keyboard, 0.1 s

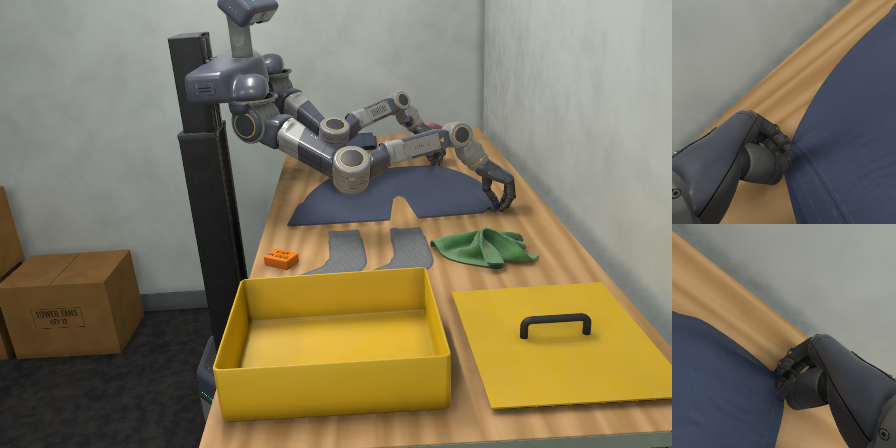R 393 624 1592, 0 100 0, 100 0 -2, 0, tips 16 46 121, 23 58 125, 4 55 124, -12 52 122, -28 54 109. L 281 622 2021, 0 100 0, -100 0 1, 0, tips 20 -48 120, 22 -59 126, 5 -50 122, -12 -52 122, -27 -54 109. Base. Camera 639, -3 38 93, 100 8 0

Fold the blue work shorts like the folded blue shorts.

R> thumb 0 2 0 middle -1 -1 -1 L> thumb 0 -1 -1 index 0 1 -1 ring 0 3 0 little 0 2 0
